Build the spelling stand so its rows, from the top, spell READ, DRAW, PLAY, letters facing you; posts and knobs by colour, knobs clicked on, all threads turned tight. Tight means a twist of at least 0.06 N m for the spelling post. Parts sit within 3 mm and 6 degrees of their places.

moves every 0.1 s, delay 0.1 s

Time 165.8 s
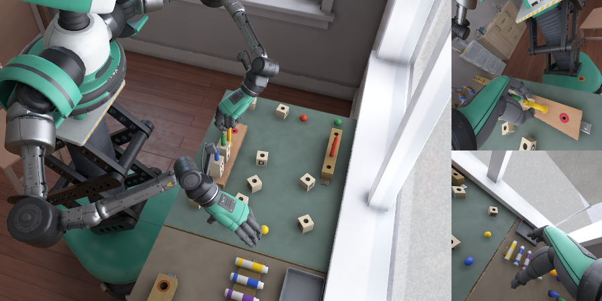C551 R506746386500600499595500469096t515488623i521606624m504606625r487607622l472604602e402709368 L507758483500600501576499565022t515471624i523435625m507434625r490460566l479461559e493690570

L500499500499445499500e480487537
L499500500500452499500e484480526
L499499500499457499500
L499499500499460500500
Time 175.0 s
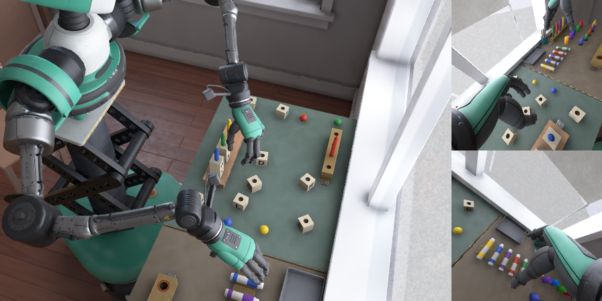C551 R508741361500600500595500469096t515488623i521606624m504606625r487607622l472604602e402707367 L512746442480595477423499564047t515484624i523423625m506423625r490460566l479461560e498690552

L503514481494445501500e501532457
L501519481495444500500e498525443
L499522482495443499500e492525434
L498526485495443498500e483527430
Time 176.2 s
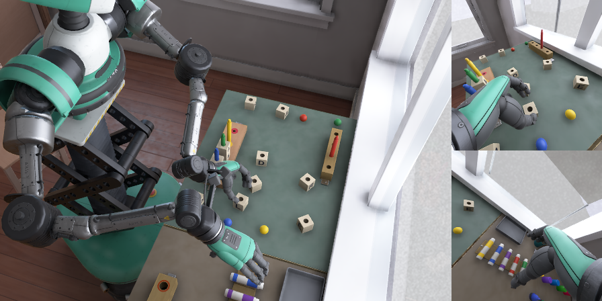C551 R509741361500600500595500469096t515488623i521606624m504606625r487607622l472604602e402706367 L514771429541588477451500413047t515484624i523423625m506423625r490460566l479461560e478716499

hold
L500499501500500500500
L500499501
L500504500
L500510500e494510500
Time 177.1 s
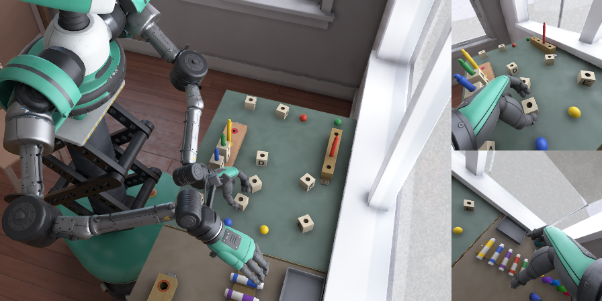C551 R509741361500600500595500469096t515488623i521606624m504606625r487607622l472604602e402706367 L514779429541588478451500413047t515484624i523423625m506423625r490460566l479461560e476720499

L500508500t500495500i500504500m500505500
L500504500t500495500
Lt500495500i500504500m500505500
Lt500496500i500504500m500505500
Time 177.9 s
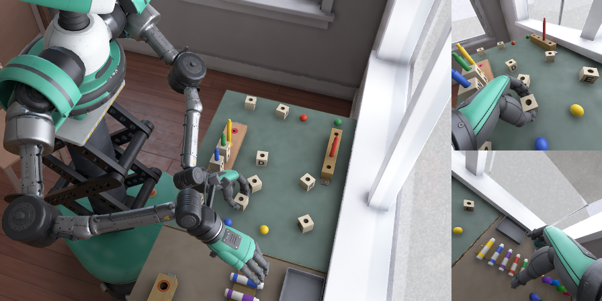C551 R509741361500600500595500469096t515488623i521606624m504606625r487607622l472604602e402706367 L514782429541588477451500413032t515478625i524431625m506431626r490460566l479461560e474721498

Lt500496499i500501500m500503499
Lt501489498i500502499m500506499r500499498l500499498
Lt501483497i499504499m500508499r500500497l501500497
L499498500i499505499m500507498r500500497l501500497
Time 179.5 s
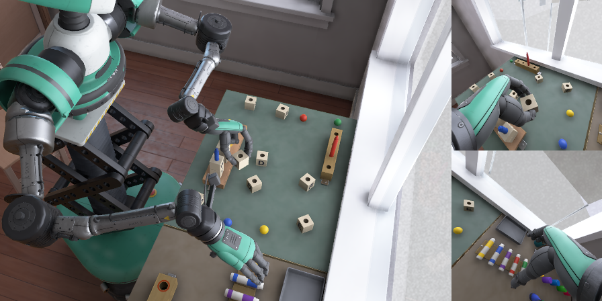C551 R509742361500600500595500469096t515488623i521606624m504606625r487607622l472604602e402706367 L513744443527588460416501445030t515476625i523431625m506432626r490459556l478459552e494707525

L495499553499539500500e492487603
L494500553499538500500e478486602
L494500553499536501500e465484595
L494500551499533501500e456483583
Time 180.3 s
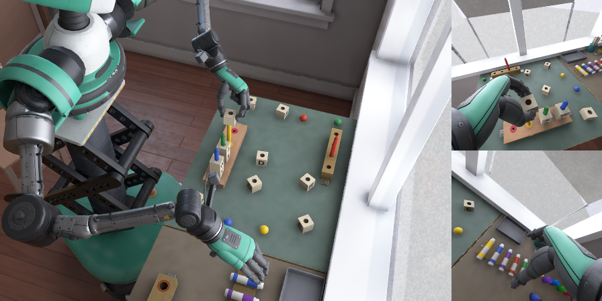C551 R508741361500600500595500469096t515488623i521606624m504606625r487607622l472604602e402706367 L507744481487587453404501528030t515476625i523431625m506432626r490457556l478458551e477696593

L500500507
hold
hold
hold
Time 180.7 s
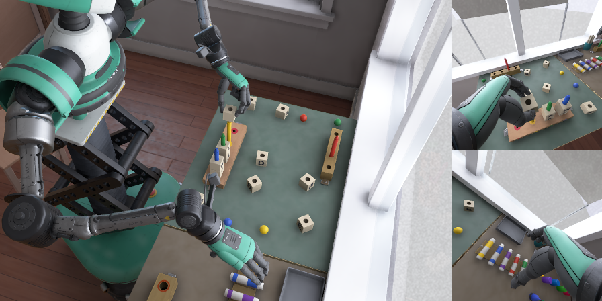C551 R509741361500600500595500469096t515488623i521606624m504606625r487607622l472604602e402706367 L507744483486587453405501531030t515476625i523431625m506432626r490457556l478458551e473695597

L499504500502501499500
L499508500503503498500t499486497
L499512500
L499514500501501499500
L499518500
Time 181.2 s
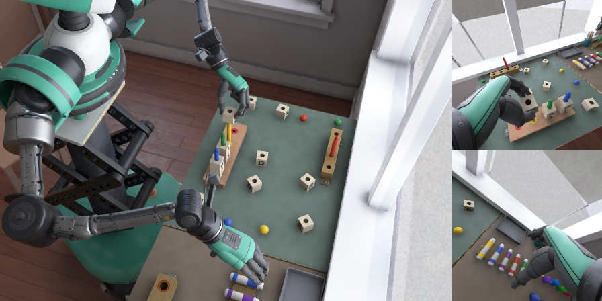C551 R509741361500600500595500469096t515488623i521606624m504606625r487607622l472604602e402706367 L507747483486589456406502534030t514476625i523432625m506432626r490457556l478458551e473696596

L500521500
L500528500
L500535500
L499539501
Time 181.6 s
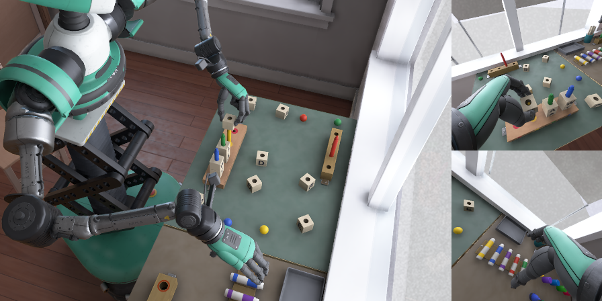C551 R509741361500600500595500469096t515488623i521606624m504606625r487607622l472604602e402706367 L507757483486589456406502534030t514476625i523432625m506432626r490457556l478458551e474700595

L499537500e503513494
L499532500e504510494
L500526500
L500518500
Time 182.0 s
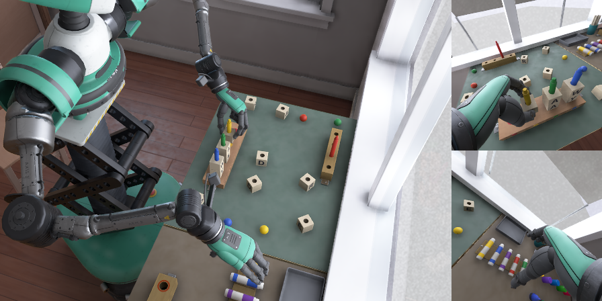C551 R509741361500600500595500469096t515488623i521606624m504606625r487607622l472604602e402707367 L507771483486589456406502534030t514476625i523432625m506432626r490457556l478458551e475705592

L500510500t501489498i500504499m500507498
L500505501t500496499i500501499m500502499
L500502500t500501500i500499500m500499500
Lt500501500i500499500m500499500
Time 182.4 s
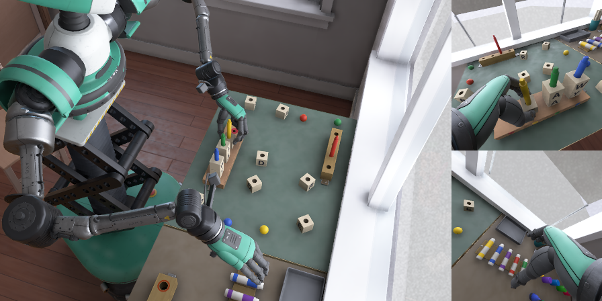C551 R509741361500600500595500469096t515488623i521606624m504606625r487607622l472604602e402707367 L507776484486589456406502534031t514477625i523431625m506431626r490457556l478458551e475706592

L500500500t500502500i500498500m500498500
Lt500502500i500497500m500498500
Lt500504500i500495500m500495500r500501501l500501501
Lt500503500i500497500r500501502l501502504
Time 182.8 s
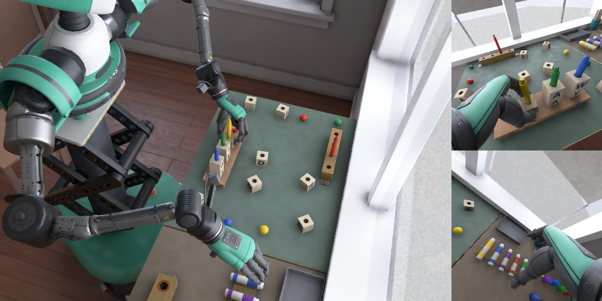C551 R509741361500600500595500469096t515488623i521606624m504606625r487607622l472604602e402707367 L507776484486589456406502534038t514480625i523427625m506428626r490457556l478458551e475706592

Li500498500r500502506l500501503
L500496500r500501504l501502505
L500489500501501500500t501500500r500503504l500501503
L500476500502502499500r500502503l500500503
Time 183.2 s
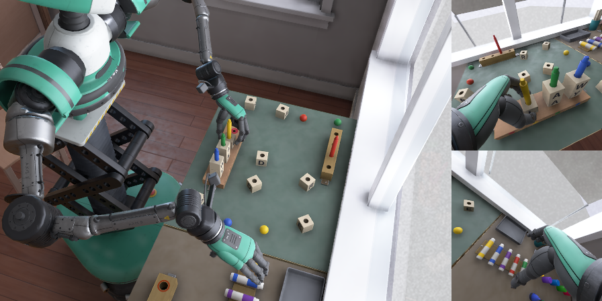C551 R509741361500600500595500469096t515488623i521606624m504606625r487607622l472604602e402707367 L507774484486589457406502534042t514482625i523425625m506425626r490460561l478460556e475705592

L500463499503503499500r500501503l500500502
L501454499503504498500t500502500i500497500m500498500
L501452499504505498500r500500502l500500501
L506456496505505498500i500498500r500499502l501500501
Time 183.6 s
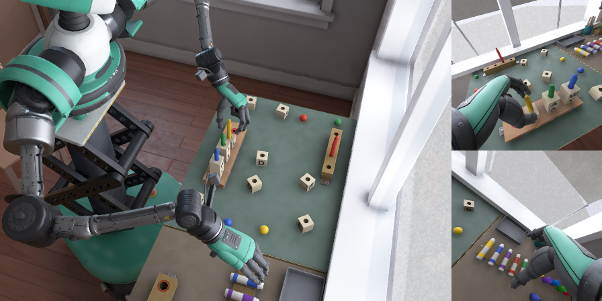C551 R509741361500600500595500469096t515488623i521606624m504606625r487607622l472604602e402707367 L507760483486591460408503538044t515482625i523424625m506424626r490461564l478460558e475701594

L514461491505505499500e513482489
L526469482506507498500e522486478
L538479475507508497500l500501501e528490469
L545489470507508497500e531495460
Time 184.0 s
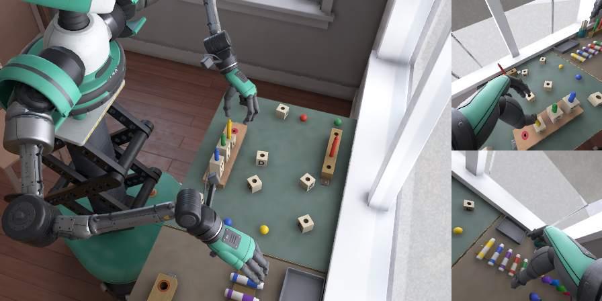C551 R508741361500600500595500469096t515488623i521606624m504606625r487607622l472604602e402706367 L516745477486594470412502547046t515483625i523423625m506423626r490460566l479461559e483693586

L549495468507508496500e529496457
L550498467508509495500e526497454
L550499467508509495500e523497450
L550500468507509494500e519498449
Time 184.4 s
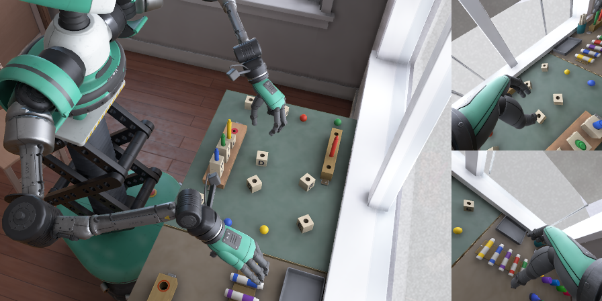C551 R509741361500600500595500469096t515488623i521606624m504606625r487607622l472604602e402706367 L536744465488598483419500558046t515483625i523423625m506423626r490460566l479461560e494692567

L550502468507509494500e515500447
L549510469506508494500e511504445
L547519470506508494500
L540531475505507494500
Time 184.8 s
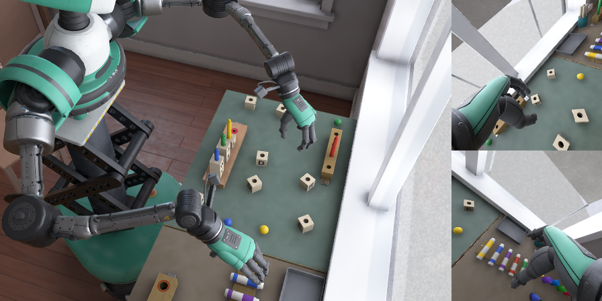C551 R509741361500600500595500469096t515488623i521606624m504606625r487607622l472604602e402706367 L554746454492599492426500567046t515483625i523423625m506423626r490460566l479461560e498692550

L531543481505506494500
L521549488504505495500
L512547493503504496500
L506538497502503496500
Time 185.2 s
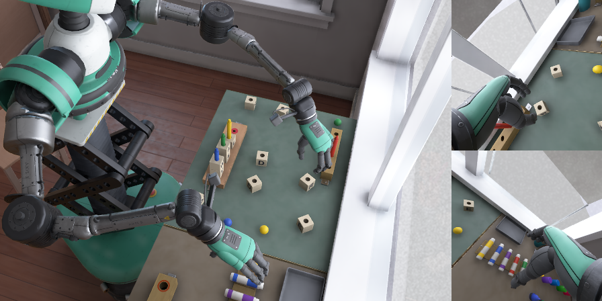C551 R509741361500600500595500469096t515488623i521606624m504606625r487607622l472604602e402706367 L566764446498600499433499574046t515483625i523423625m506423626r490460566l479461560e496702527

L503527500
L501515501
hold
hold
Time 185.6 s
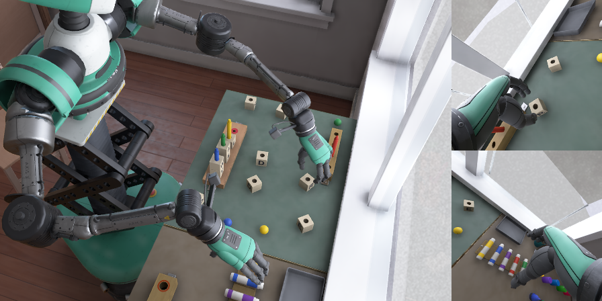C551 R509741361500600500595500469096t515488623i521606624m504606625r487607622l472604602e402706367 L566772446500600500434500575046t515483625i523423625m506423626r490460566l479461560e494706524

hold
L500507500
L500514500
L500519500
L500518500
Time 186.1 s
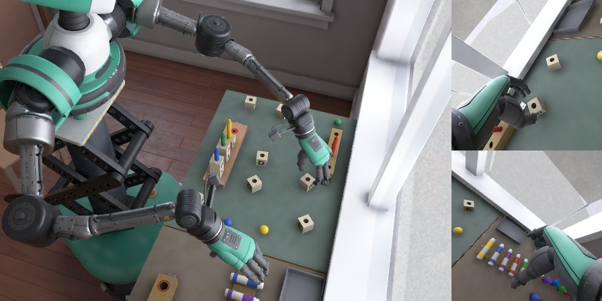C551 R509741361500600500595500469096t515488623i521606624m504606625r487607622l472604602e402706367 L566775446500600500433500575046t515483625i523423625m506423626r490460566l479461560e493708522

L499516500
L500511500t500497500i500502500m500504500
L500506500t500495500i500505500m500506500
L500503501t500494500
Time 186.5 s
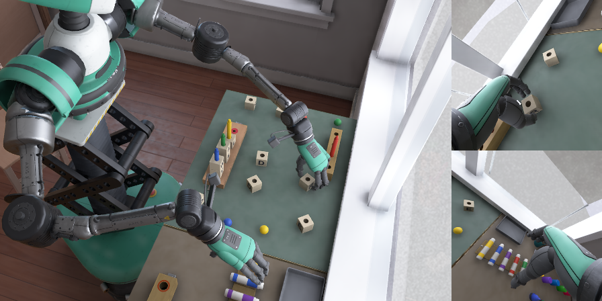C551 R509741361500600500595500469096t515488623i521606624m504606625r487607622l472604602e402706367 L566781446500600500433500575043t515482625i523424625m506425626r490460566l479461560e491711519

Lt500495500i500505500m500506500
L500500500t500495500i500504500m500506500
Lt500495500i500504500m500506500
Lt500500499i500504500m500500499
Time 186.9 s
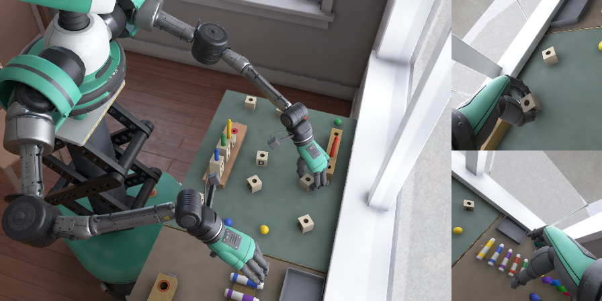C551 R509741361500600500595500469096t515488623i521606624m504606625r487607622l472604602e402706367 L566782446500600500433500575032t515477625i523430625m506431626r490460566l479461560e491711519

Lt500500499i500505500
Lt500492498i500501499m500505498l500500499
Lt501485497i500503499m500508498r500500497l500500498
Lt502481497i499505499m500509498l501500497
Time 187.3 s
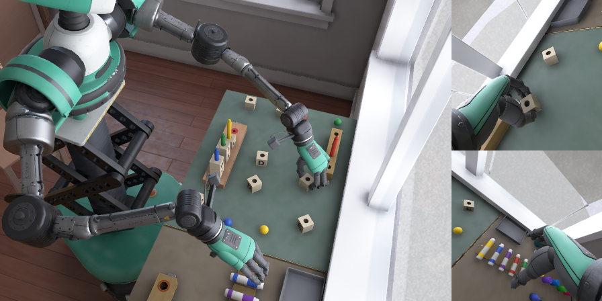C551 R509741361500600500595500469096t515488623i521606624m504606625r487607622l472604602e402706367 L566782446500600500433500575031t515478624i524432625m506432625r490460566l479461559e491711519

Lt501483497i499506499r500500497l501499497
L500495500m500510497r500500497
L500488501t501485496i499507498r500500497l501499498
L499475501500498500500r500500497l500500498e510483517
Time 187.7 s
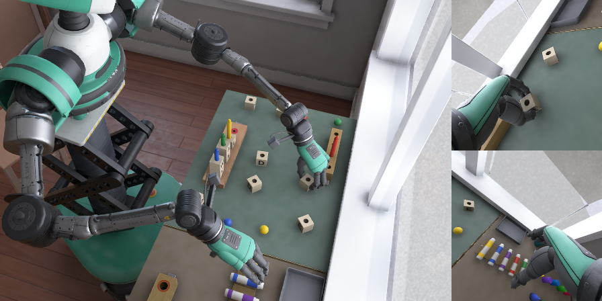C551 R509741361500600500595500469096t515488623i521606624m504606625r487607622l472604602e402706367 L566781446500600500433500575030t515476625i524431625m507432626r490460562l479460556e492710520

L496461503500496500500e513475525
L490451506500494500500t501484496r500500497l500500498e513469533
L484447510500492500500
L477451515500491500500m499509497r500499498l500499498
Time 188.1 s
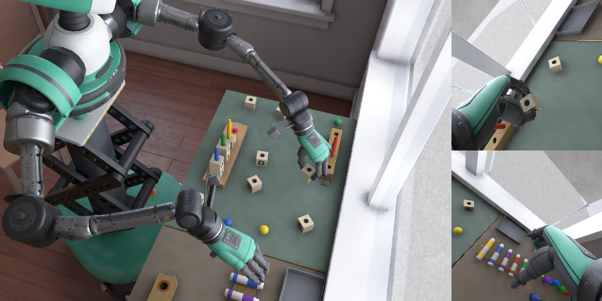C551 R509741361500600500595500469096t515488623i521606624m504606625r487607622l472604602e402706367 L565767447501600500430501571030t515476624i523432625m507432626r490460559l479460554e496702529

L470457519500490500500
L463465523500490501500
L458473526500489501500r499499499l500499499
L454481528500489501500e495484539
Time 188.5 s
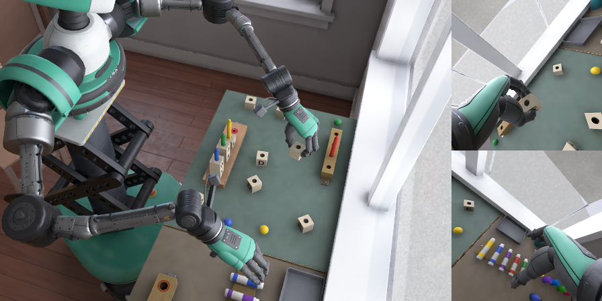C551 R509741361500600500595500469096t515488623i521606624m504606625r487607622l472604602e402706367 L554750454502600499421502561030t515476624i523432625m506432626r491459557l479459552e498691546

L452488529501489500500
L451493529501489500500i500506499r500498499
L451497529501489501500
L452499530500490501500e490498528
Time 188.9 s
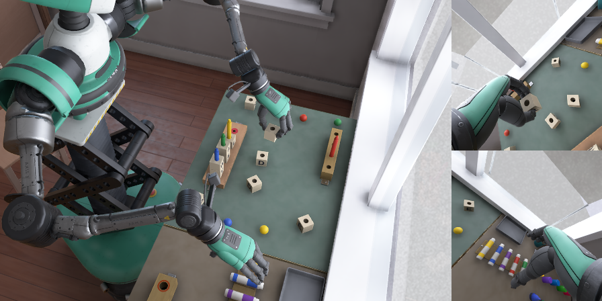C551 R509741361500600500595500469096t515488623i521606624m504606625r487607622l472604602e402706367 L532743467503600499411503546030t515476624i524431625m506432626r490458556l478458551e495687564

L452501530500491501500e490497526
L455500528501493501500
L461501524501495501500
L471500517501496501500
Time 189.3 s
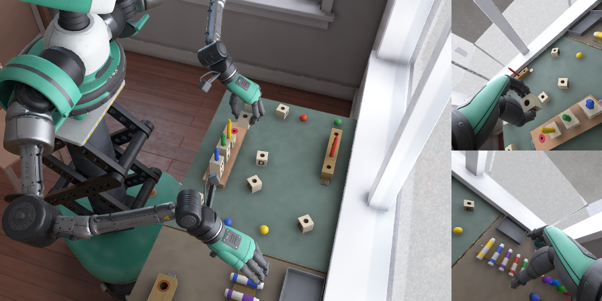C551 R508741361500600500595500469096t515488623i521606624m504606625r487607622l472604602e402707367 L514743478503600499407503536030t515476624i524432625m506432626r490457556l478458551e491686574

L481501512
L489500506
hold
hold
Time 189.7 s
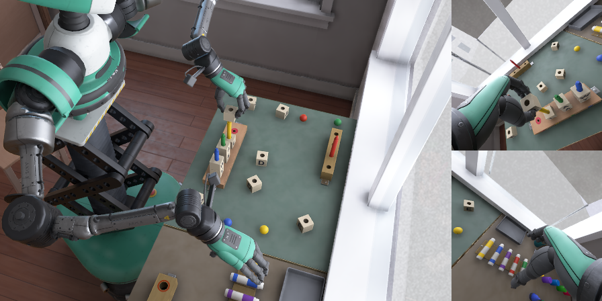C551 R509741361500600500595500469096t515488623i521606624m504606625r487607622l472604602e402707367 L507744483502600499406502533030t515476624i524432625m506432626r490457556l478458551e490687576

hold
hold
L500504501501501500500
L500508501m500510496
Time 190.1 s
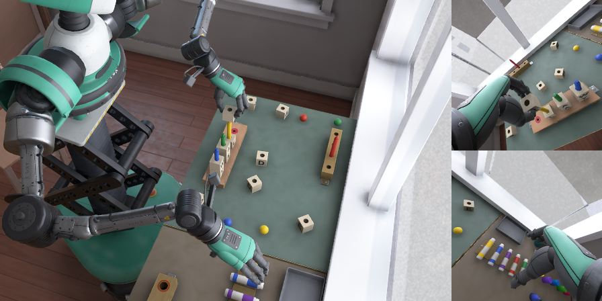C551 R509741361500600500595500469096t515488623i521606624m504606625r487607622l472604602e402707367 L507744483502600500406502533030t515476624i524432625m506432626r490457556l478458551e490687576

L500512501501501500500
L499514500
L499517500
L500521500e501506498
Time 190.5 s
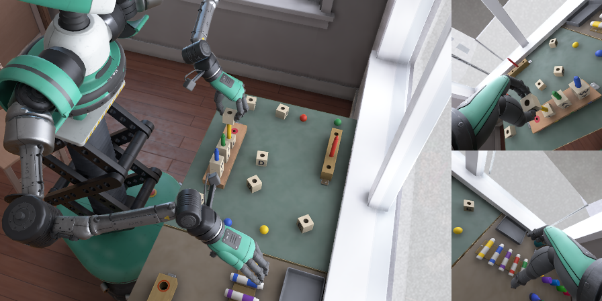C551 R509741361500600500595500469096t515488623i521606624m504606625r487607622l472604602e402707367 L507749483502600501406501534030t516476625i524432625m507432626r490457556l478458551e490689576

L500528500e501510498
L500532500e501513496
L499531500e502512496
L500525500
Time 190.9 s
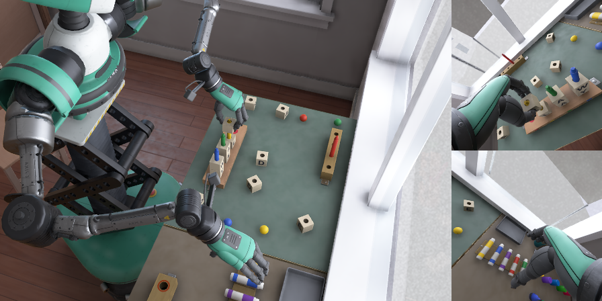C551 R509741361500600500595500469096t515488623i521606624m504606625r487607622l472604602e402706367 L507760483502600501406501534030t516476625i524432625m507432626r490457556l478458551e490694574

L500516500
L500509500t500488498i499504499m499508498
L500505500t500496499i500502499m500503499
Lt500501500i500499500m500499500
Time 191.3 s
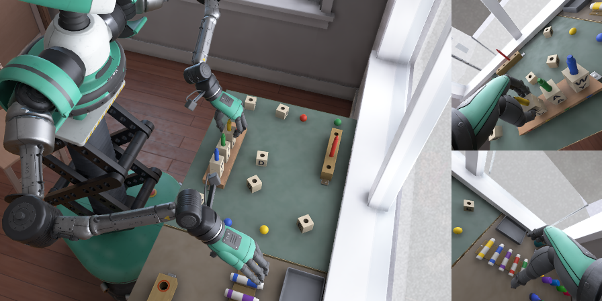C551 R509741361500600500595500469096t515488623i521606624m504606625r487607622l472604602e402706367 L507766483502600501406501534030t516476625i524432625m507432626r490457556l478458551e491696573

L500501501t500501500
Lt500501500i500498500m500498500
Lt500502500i500497500m500498500
Lt500504500i500495500m500494500r500501501l500501501
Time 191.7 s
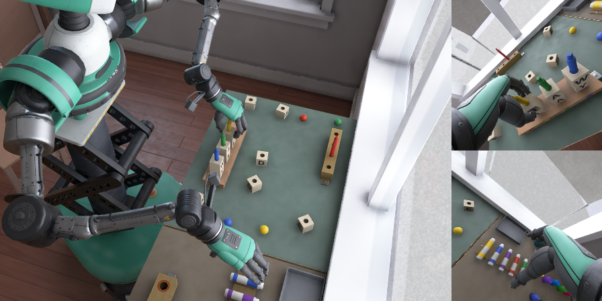C551 R509741361500600500595500469096t515488623i521606624m504606625r487607622l472604602e402706367 L507767483502600501406501534035t515479625i524429625m507430626r490457556l478458551e491696573

Lr500500503l500501504
Lt500501500r500501504l500501503
L500496500r500503504l501501506
L500489500r500502505l501501504
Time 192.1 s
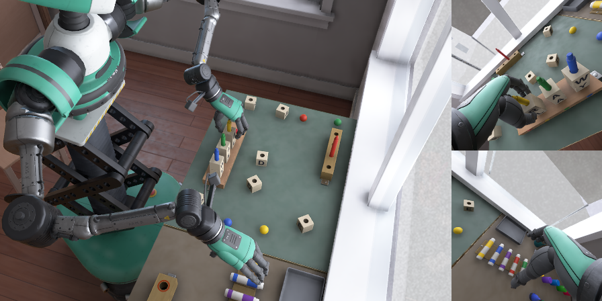C551 R509741361500600500595500469096t515488623i521606624m504606625r487607622l472604602e402706367 L507767483502600501406501534042t515482625i524425625m507425626r490459560l478460555e491696573

L500478500r500500504l501501504
L499466499r500500504
L499462500t500494500i500505500m500506500r500500503e499482504
L500464500l500500501
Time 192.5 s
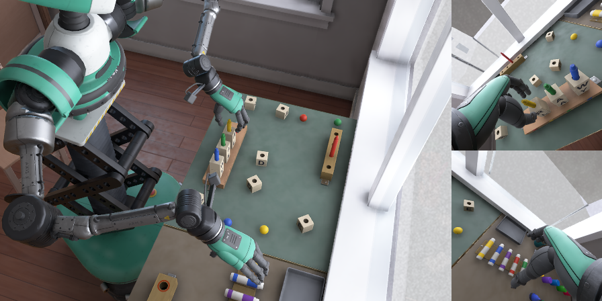C551 R509741361500600500595500469096t515488623i521606624m504606625r487607622l472604602e402706367 L507757483502600501406502534041t515481625i524425625m507425626r490460565l479461559e490693575

L505473499i500505500
L512481497t500495499i499502500m500503499l500500499
L526489495t499499500i500501500m500501500l501500500
L541495493500499500500
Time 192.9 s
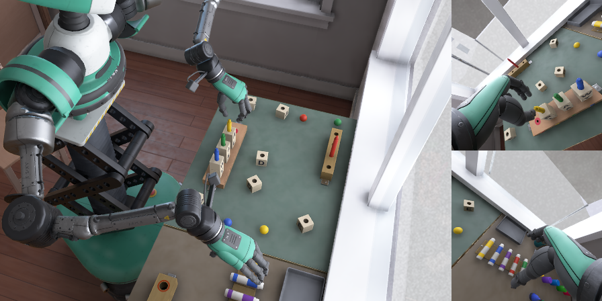C551 R508741361500600500595500469096t515488623i521606624m504606625r487607622l472604602e402707367 L512747482502600501406501534028t515474624i524431625m507432625r490460566l479461559e490688575

L553498491499499500500l500500501e505497490
L557499490499499500500t500501500e507497485
L558499490e508498482
L557500490500499500500e509501478
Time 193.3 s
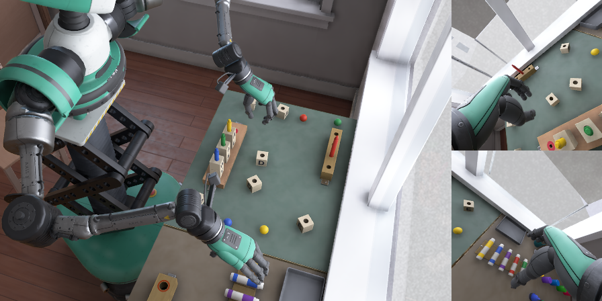C551 R509741361500600500595500469096t515488623i521606624m504606625r487607622l472604602e402706367 L534746478501600501406501533030t515475625i524431625m507431626r490460566l479461560e493687569

L557500490e509502476
L557500490e509503473
L557501490499499500500e509504469
L558499490e508504465
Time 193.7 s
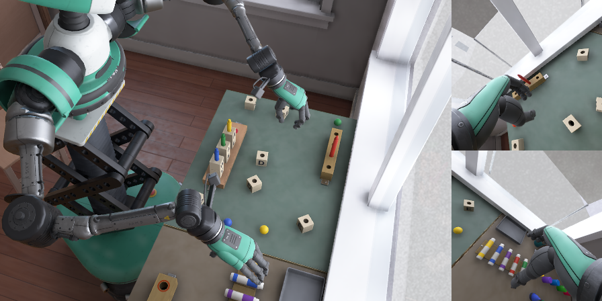C551 R509741361500600500595500469096t515488623i521606624m504606625r487607622l472604602e402707367 L557747474500600501405500532030t515476625i524431625m507431626r490460566l479461560e496688558

L557500490e507506460
L556500490e505508454
L551502491e503509449
L544501492
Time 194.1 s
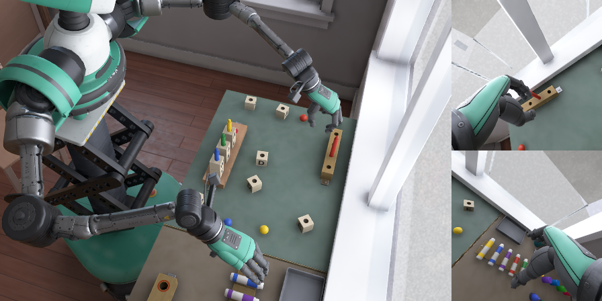C551 R509741361500600500595500469096t515488623i521606624m504606625r487607622l472604602e402706367 L576746470499600500405499532030t515476625i524431625m507431626r490460566l479461560e498690545

L531504494500499499500
L517505497
L507505499
L503502500
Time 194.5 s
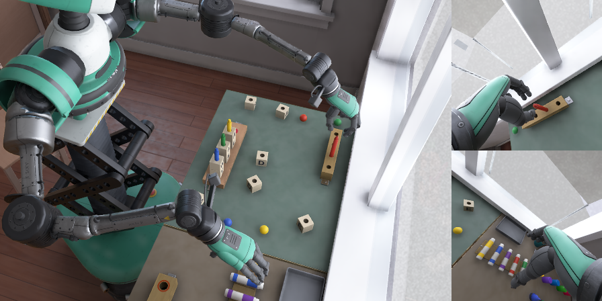C551 R509741361500600500595500469096t515488623i521606624m504606625r487607622l472604602e402706367 L587748468499600500405499531030t515476625i524431625m507431626r490460566l479461560e497693526

hold
hold
hold
L500505501
L500510501
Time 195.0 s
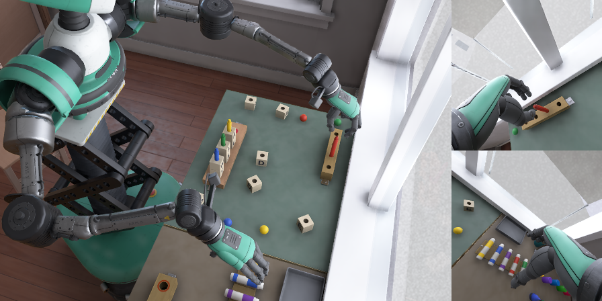C551 R509741361500600500595500469096t515488623i521606624m504606625r487607622l472604602e402706367 L588749468500600500405500531030t515476625i524431625m507431626r490460566l479461560e496694526

L500516500
L499518500
L499518500
L500516500
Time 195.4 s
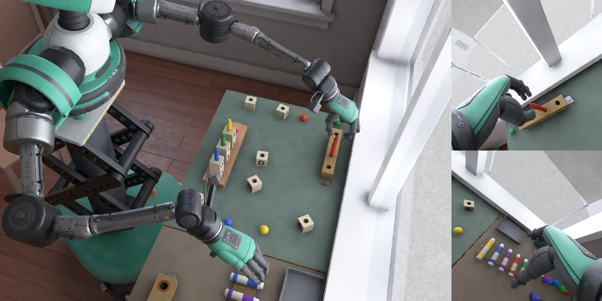C551 R509741361500600500595500469096t515488623i521606624m504606625r487607622l472604602e402706367 L588755468500600500405500531030t515476625i524431625m507431626r490460566l479461560e496697525

L500513500
L500508500t500496500i500503500m500504500
L500504500t500494500i500505500m500506500
L500502500i500505500m500506500
